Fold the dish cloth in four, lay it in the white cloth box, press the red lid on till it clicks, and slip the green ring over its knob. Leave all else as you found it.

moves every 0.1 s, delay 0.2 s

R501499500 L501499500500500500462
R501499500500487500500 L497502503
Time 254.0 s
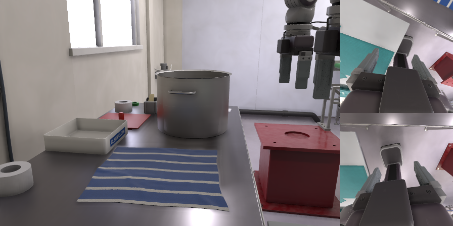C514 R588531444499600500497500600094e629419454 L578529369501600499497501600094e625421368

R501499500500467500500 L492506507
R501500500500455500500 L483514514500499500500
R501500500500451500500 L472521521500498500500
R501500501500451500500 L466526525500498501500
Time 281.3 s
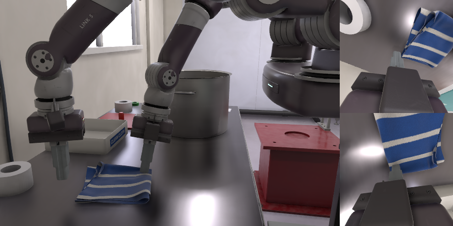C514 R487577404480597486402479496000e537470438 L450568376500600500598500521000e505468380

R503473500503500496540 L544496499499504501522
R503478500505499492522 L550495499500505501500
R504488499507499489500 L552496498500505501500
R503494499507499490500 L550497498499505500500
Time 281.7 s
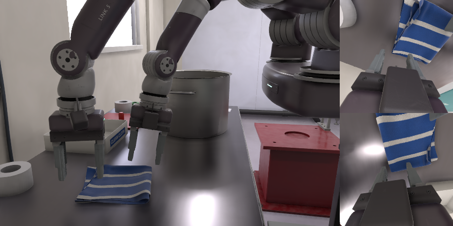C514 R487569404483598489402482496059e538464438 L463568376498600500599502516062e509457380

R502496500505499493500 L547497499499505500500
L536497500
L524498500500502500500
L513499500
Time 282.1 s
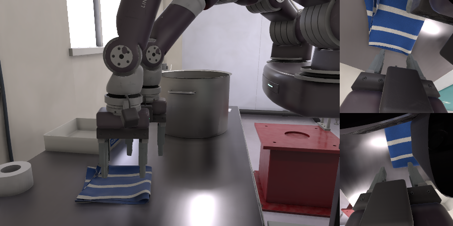C514 R488565404497600498400497493062e536468437 L484566375496600499600504509062e516446379

hold
R501499500
hold
R501499501500500500484 L501500501500500500484
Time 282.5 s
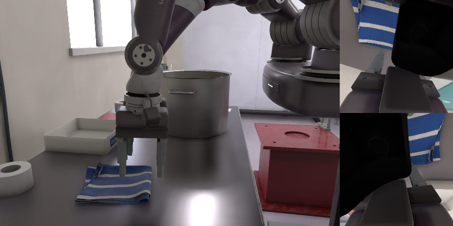C514 R488565404497600498400497493062e536468437 L490566375496600500600504507062e518444379

R501504502 L501504502
R501511502 L501510504
R500517503500499500500 L501517505500499500500
R500521503 L501522505
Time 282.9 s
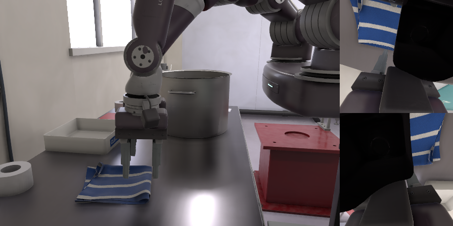C514 R488566404497600498400497493046e536469436 L490567376496600500600504507046e518444379

R501521502500499500500 L500520504500499500500
R501517501 L501517502
R501513501 L502513501
R501510501499500501491 L502510500500500500491
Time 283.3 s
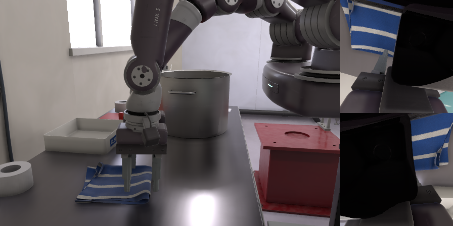C514 R487575404498600498400498492046e534475436 L490576377497600500600503508046e513452380

R500505501 L499505500
R499505502500500499492 L498503501499500500490
R497505501 L496503500
R497505501500500499490 L496503500500500499490
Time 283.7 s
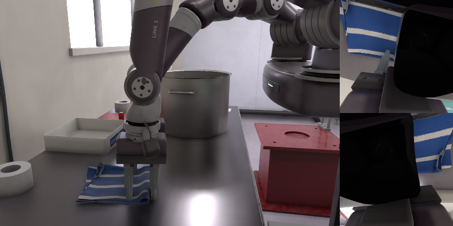C514 R487578404496600497400496492037e534478436 L489580377496600500600504508037e511455379

R496505501 L495503500501500499490
R497506502501500499491 L496503500500500499491
R497506502501500499491 L496503500500500500491
R497506502500500499494 L496503500500500500494
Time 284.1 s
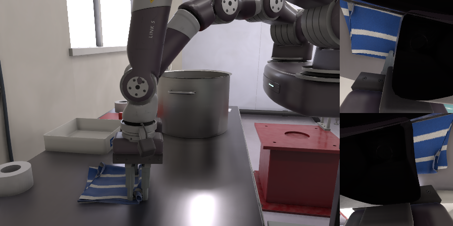C514 R485578404497600498400496492019e533480436 L487580377496600500600504508018e511456379

R496506501500500499494 L495503500500500499495
R496506502 L495503500
R498506502 L496503500500500500500
R500506502500500500500
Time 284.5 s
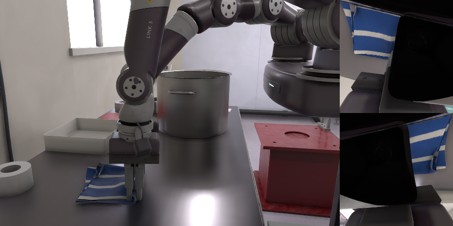C514 R483578404497600498400497492009e532482436 L486580377496600499600504508008e510457380

hold
hold
hold
hold
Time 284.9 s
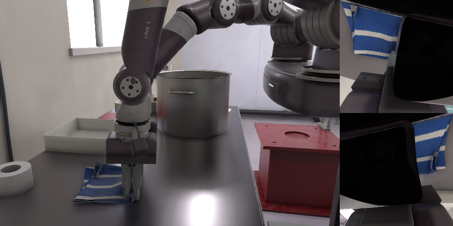C514 R482578404496600498400496492009e532482436 L484580377496600499600504508008e510457380

R500499502500500500500 L499495500500500499500
R498489502499500501500 L498486500
R495473501497500504500 L495471500500500498500
R494459501496500506500 L495457501500500498500
R495451501497500506500 L496451501500500498500
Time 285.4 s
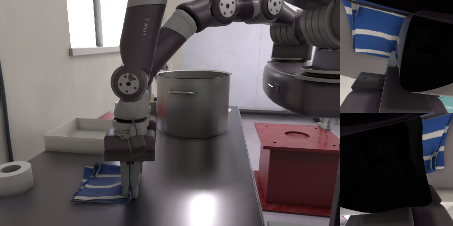C514 R481576404496600497400495492007e532480436 L484577377497600500600503508007e511455380

R496450501497500506500 L495450501
R493449500497500505500 L493449500
R492450501497500505500 L492448502
R489451507498501505500 L488449508501501501500
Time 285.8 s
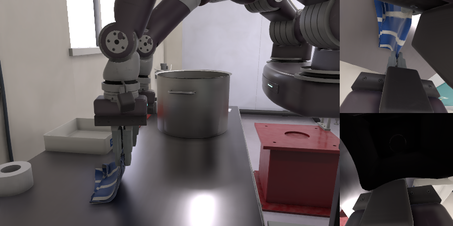C514 R478557404486599491401486492007e536463440 L481558377499600500600501508007e519442380

R485455516498502505500 L484454516501502502500
R480465527499503506500 L478464527501503504500
R476477536500503506500 L472476536502503507500
R473489541500504505500 L469488542503504508500
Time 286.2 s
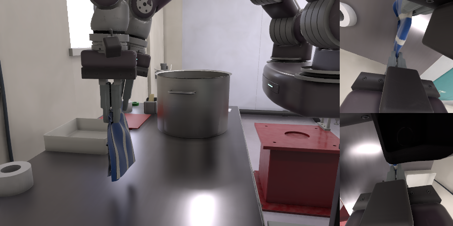C514 R473536407478597488403478494007e540451445 L475537379497600500600502507007e528432382

R472496543500505505500 L468496544503504509500
R473499543501505505500 L468499545503504509500
R474499543501505505500 L469498545503505510500
R474499544501505506500 L470498545503505510500
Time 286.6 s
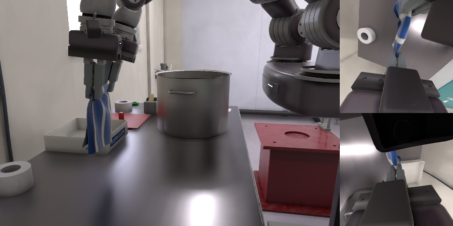C514 R461530423470595489405470500007e538448454 L462531396487599503599513502007e526434390

R474499544501505506500 L470498545503504510500
R474500544501505505500 L469498545503504510500
R473499544501505505500 L469499545503505510500
R473500544501505506500 L469499545503505510500
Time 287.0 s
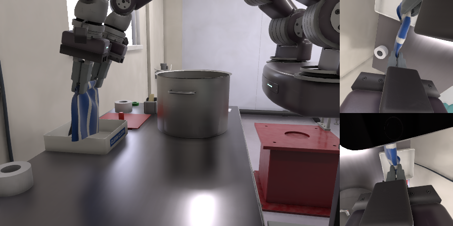C514 R449530442463592492407463507007e533451462 L447531415474596508596526496007e521440398

R474500543501505506500 L469498545503504510500
R474499542501505506500 L470497545503504510500
R476499540501504505500 L472498541503504509500
R482499530501503504500 L479499531503503507500
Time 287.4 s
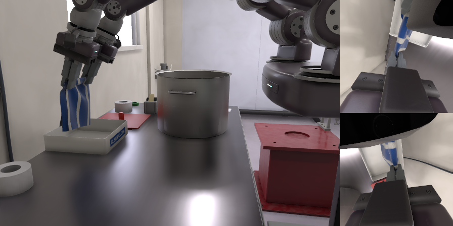C514 R436530461456589496411456513007e528457471 L433531434463592513592539491007e516451407

R489499519501502503500 L487498520502502506500
R496499508 L494498509
R500498501500501501500
hold
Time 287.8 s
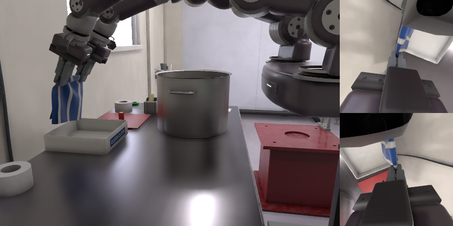C514 R428530475451587499414452517007e524464477 L423531448455587517587548488007e512462413

hold
hold
hold
R502499499 L502499499
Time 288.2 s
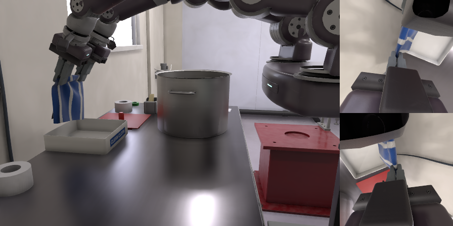C514 R427529475450587499414451518007e524464477 L422531448454587518586549488007e512463413

hold
hold
R502499499
hold
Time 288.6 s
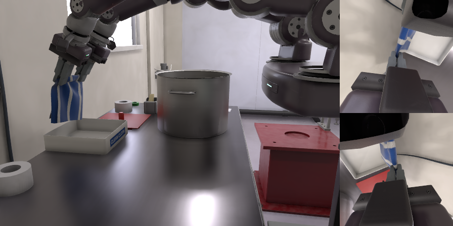C514 R427530475450587499414451518007e524464477 L422531448453587518586549488007e512463413

hold
hold
L502499499
R502500500 L502500499
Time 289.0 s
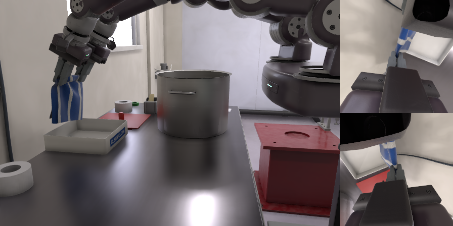C514 R427530475450587499414451518007e524464477 L422531448453587518586549488007e512463413

R503506500 L503506499500500499500
R503515499 L504515499500500498500
R505525499 L504525498499500497500
R507532498 L506531497499500497500
